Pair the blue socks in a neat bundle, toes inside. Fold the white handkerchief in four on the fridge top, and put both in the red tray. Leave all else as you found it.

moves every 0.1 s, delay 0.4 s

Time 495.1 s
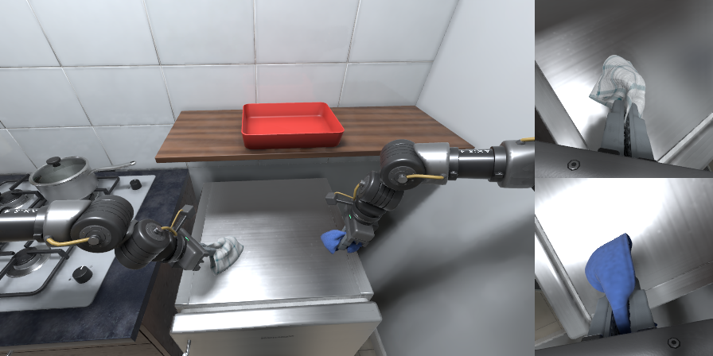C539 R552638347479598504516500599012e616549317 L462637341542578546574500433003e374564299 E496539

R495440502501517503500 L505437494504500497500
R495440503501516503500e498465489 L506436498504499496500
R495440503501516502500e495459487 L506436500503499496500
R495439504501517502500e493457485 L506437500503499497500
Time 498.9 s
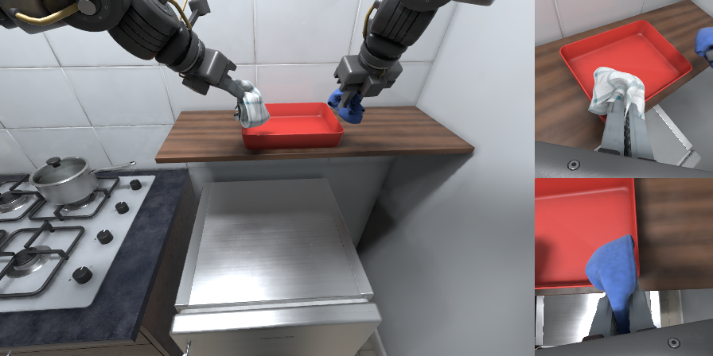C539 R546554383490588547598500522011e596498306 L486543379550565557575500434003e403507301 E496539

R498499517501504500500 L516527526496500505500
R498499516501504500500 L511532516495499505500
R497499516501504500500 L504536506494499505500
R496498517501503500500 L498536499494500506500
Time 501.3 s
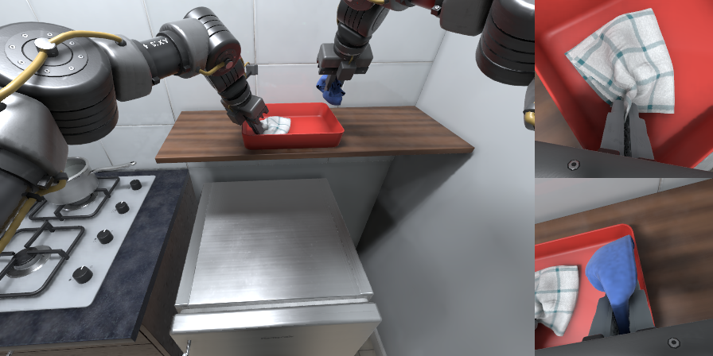C539 R542553407497586550600500507011e569504317 L495578398533587537575500434003e442521315 E496539

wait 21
R497502500 L500500499500500500510
R493504502 L500499499
R487506504 L499497500
R483508505 L499495500
R481511505 L499490499
R482514505 L500485499
R487518504 L502485502
R493523502 L504490504
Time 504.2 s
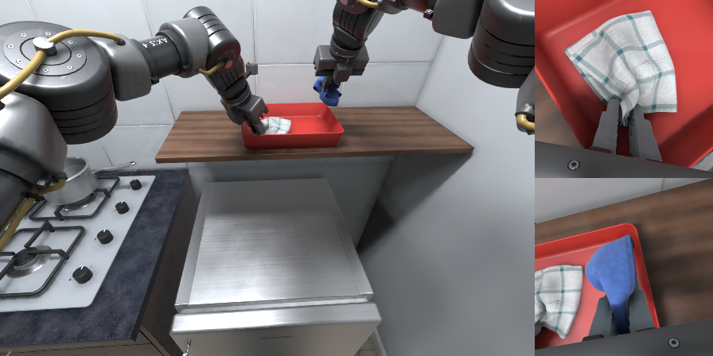C539 R540554408497586550600500507011e567505318 L495578398533587538575500434013e442521315 E496539

R498528501 L506499506
R500531501 L507508506
R500530500 L505517505
R499527500 L501519503
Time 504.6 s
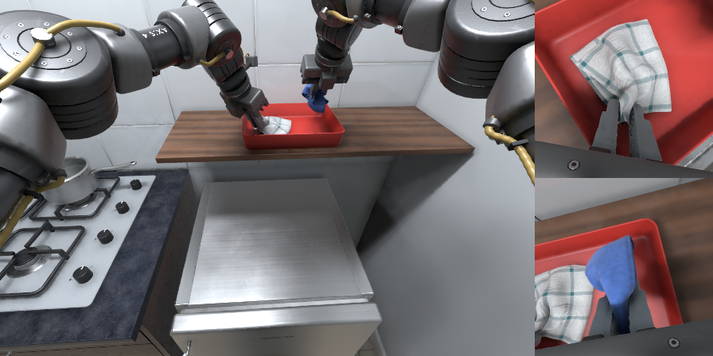C539 R533560410497587550600500507011e561509320 L495573398533587537575500434013e445519314 E496539

R499520499 L499516500
R499514499 L499510499
R500506499 L500505499
hold
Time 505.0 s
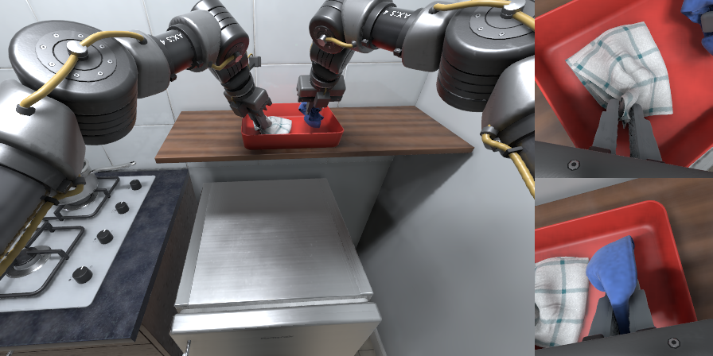C539 R532572410497587550600500507011e565514322 L497575400533587537575500434013e449522315 E496539

hold
hold
hold
R500500500
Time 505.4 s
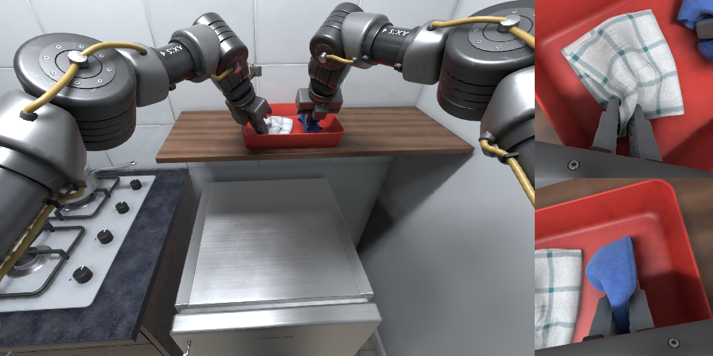C539 R532579410497586550600500507011e568517324 L497580400533586538575500434013e448524316 E496539

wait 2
R500500500500500500540 L500502500500500501525
R500500500500500500540
R500500501500500500540
R500500501500500500533
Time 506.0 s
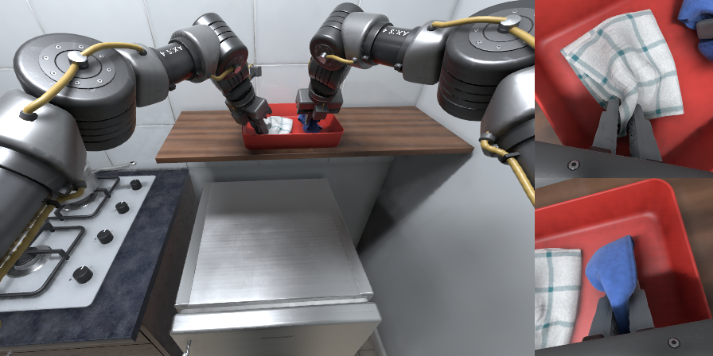C539 R532579410497586550600500507011e568517324 L497580401533586538575500434013e448524316 E496539

R500500500
hold
hold
R500499500
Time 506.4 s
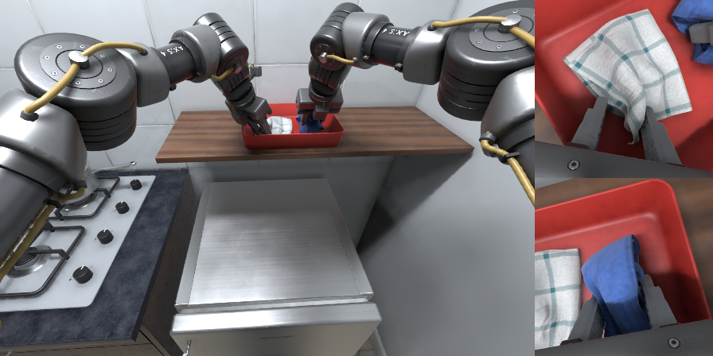C539 R532579411497586550600500507045e568517324 L497580401533587538575500434038e448524316 E496539

R500497500 L500500500
R500493500 L500497500
R500486500 L500491499
R500476500 L500482498
R500465497 L498474497
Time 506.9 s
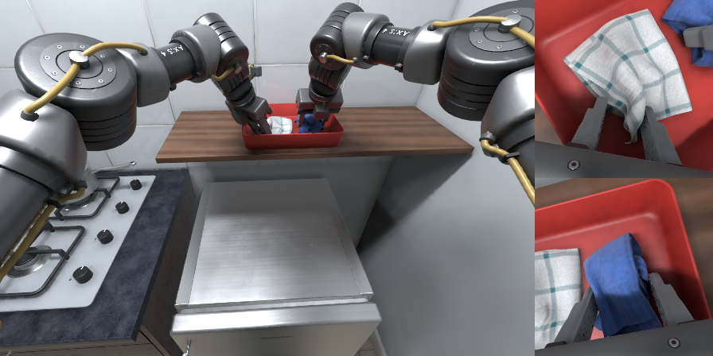C539 R532579410497586550600500507056e568517324 L497580401533587538575500434038e448524316 E496539

R500458492502500500500 L496470495
R502455485505501500500e512470483 L493469492501499499500
R504456476508501501500 L489469486502499498500
R506460467510500501500 L484470480502498498500
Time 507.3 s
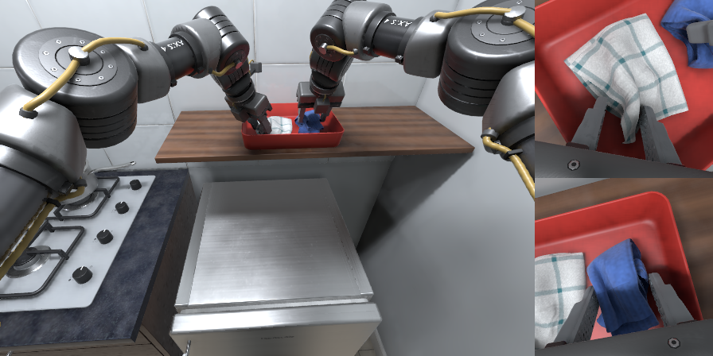C539 R532573410497587550600500507056e566514322 L497577400533587537575500434038e449522314 E496539

R505468460512500501500 L480471475503497497500
R504477458512500501500 L478472473503497497500
R502486459512500501500 L478473473503498497500
R502493463510499500500 L481477477503498498500
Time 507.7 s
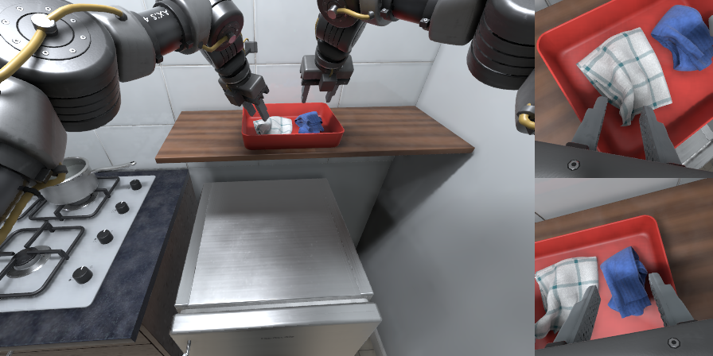C539 R533556405497583555600500506056e570503316 L494565397533586539576500435038e445514312 E496539

R502497472507500500500 L486483484502498498500
R501499483504500500500 L492491490
L496496496
R501501500500500500500
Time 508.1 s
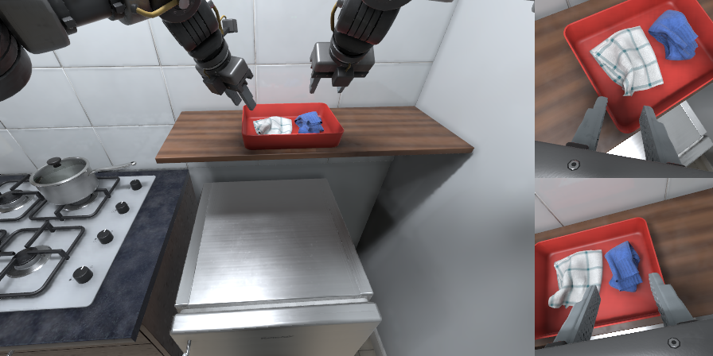C539 R535545389495572569600500506056e588496308 L486553387535583544578500438038e424506307 E496539

R500501501 L500501501500500500500
R500501500
hold
hold
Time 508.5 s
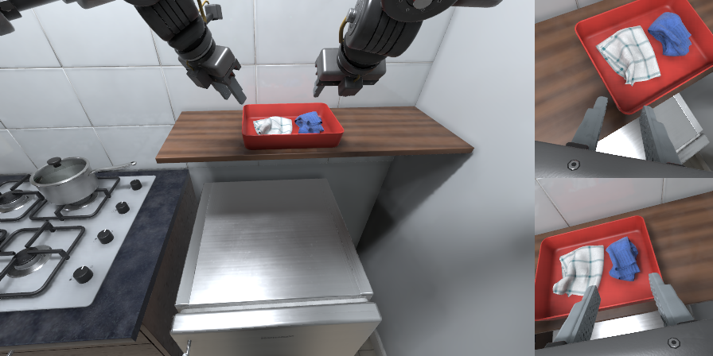C539 R535544381495567574600500507056e593494304 L482548382535581547580500439038e416503304 E496539

hold
L504504504500500500474
L509508509499499500500
L516515516498498501500
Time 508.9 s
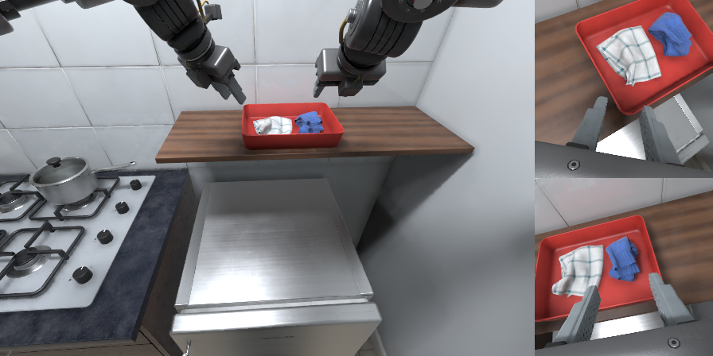C539 R535545381495567574600500507056e593494304 L481548382535581547580500439038e416503304 E496539

L521521522498498502500
L526525527498498502500
L526527528498498502500
L525527526498498502500
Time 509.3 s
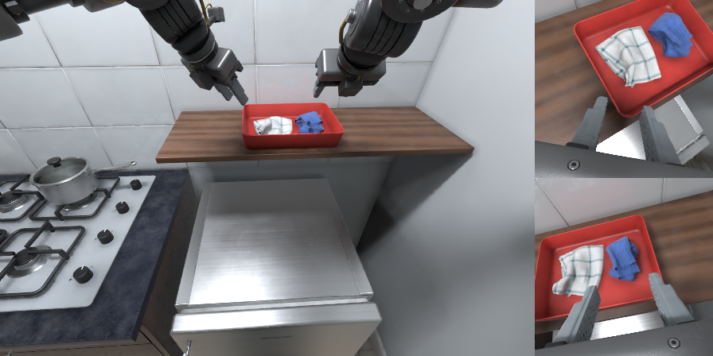C539 R535545381495567574600500507056e594494304 L483550384535581546580500440037e419504305 E496539

L521527523499498501500
L514528515500498501500
L507529509
L502528504
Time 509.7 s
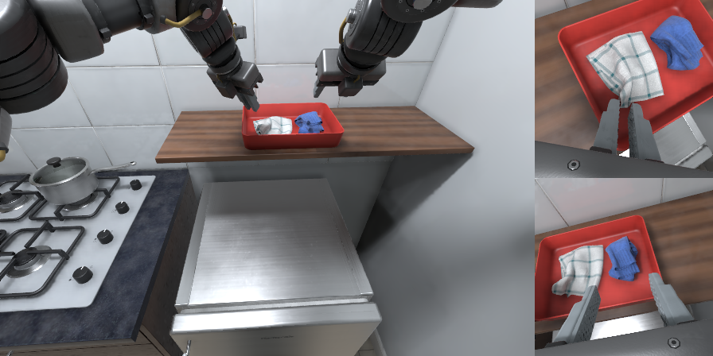C539 R535545381495567574600500507056e593494304 L492559394532584544581500442012e437510310 E496539

L500527501
L499521500
L500514500
L501507499
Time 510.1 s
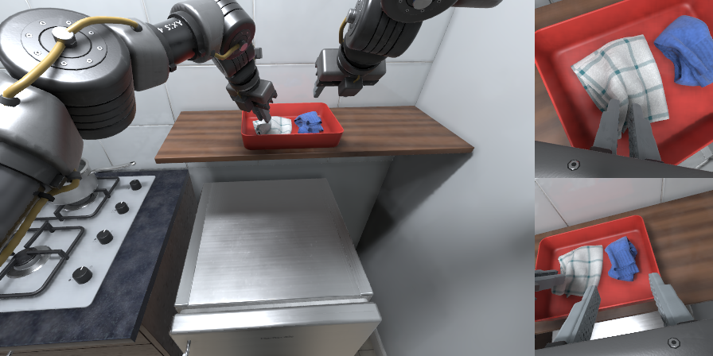C539 R535545381495567574600500507056e593494304 L499571400530585544583500444012e450519314 E496539

hold
L500503500499500500500
hold
hold
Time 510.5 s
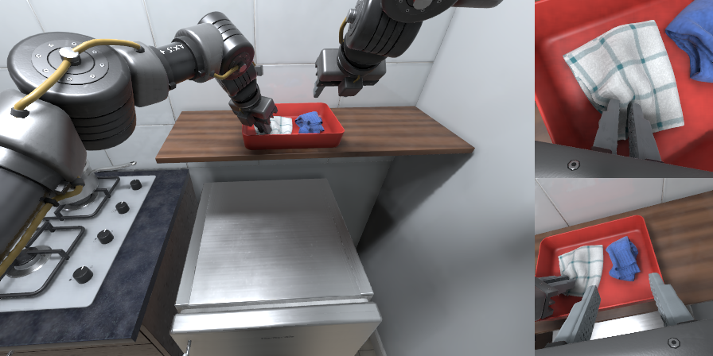C539 R535545381495567574600500507056e593494304 L499579401530585544583500444012e447524316 E496539

hold
L500503500500500500540
hold
hold
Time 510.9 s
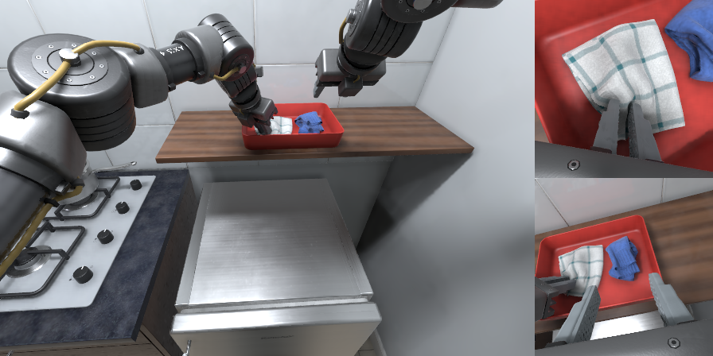C539 R535545381495567574600500507056e593494304 L499580401530585544583500444012e447524316 E496539

hold
hold
hold
hold
hold
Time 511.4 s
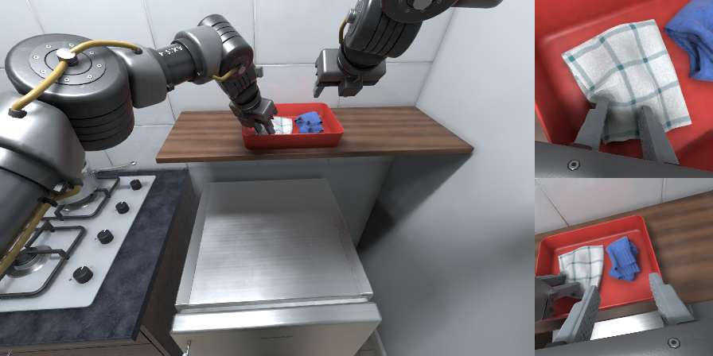C539 R535545381495567574600500507056e593494304 L499580401530584544583500444042e446524316 E496539

L500500500
L500497500
L499490500
L499480499
L498472497
L497466495
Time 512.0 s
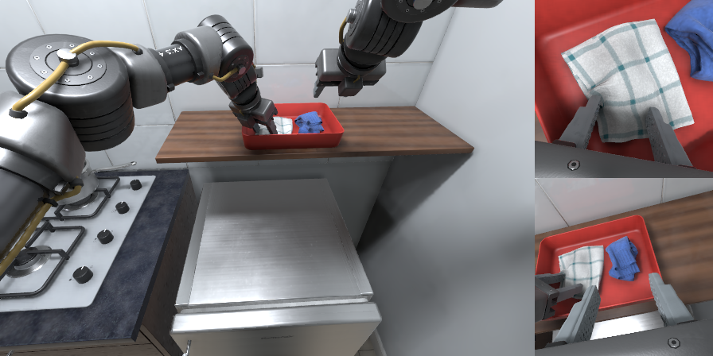C539 R535545381495567574600500507056e593494304 L499580401530585544583500444052e446524316 E496539

L494463491
L489464483
L484465477501500499500
L480467474
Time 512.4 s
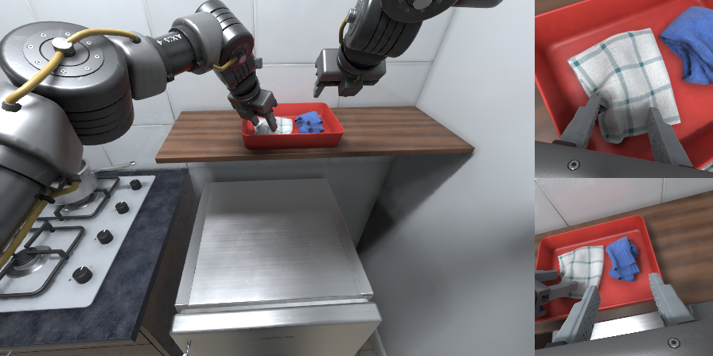C539 R535545381495567574600500507056e593494304 L499573400530585544583500444052e448520314 E496539

L482472476501500499500
L487479481501500499500
L494489489
L498496496
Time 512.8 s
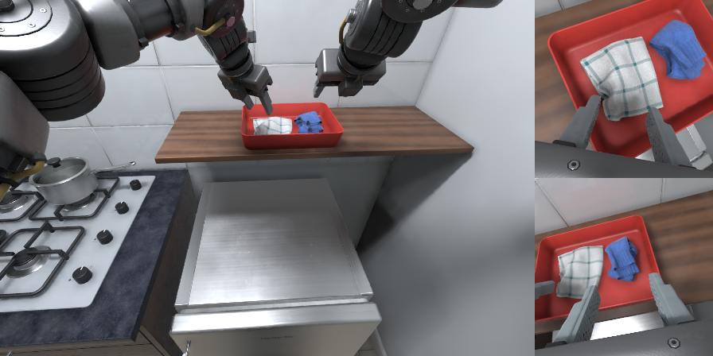C539 R535545381495567574600500507056e593494304 L495560395530585544583500444052e441510310 E496539

hold
hold
hold
hold
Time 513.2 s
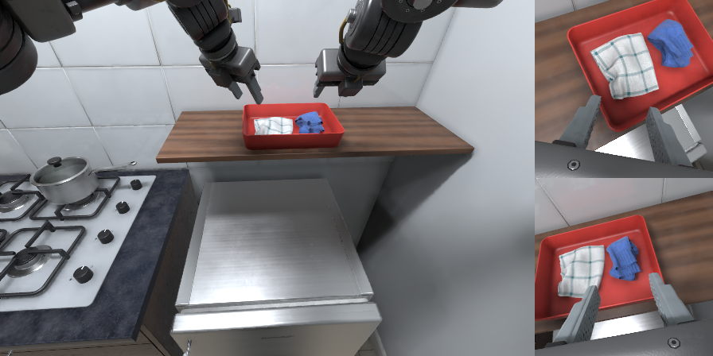C539 R535544381495567574600500507056e594494304 L489550387531583546583500444052e430504307 E496539

hold
hold
L501500500
hold
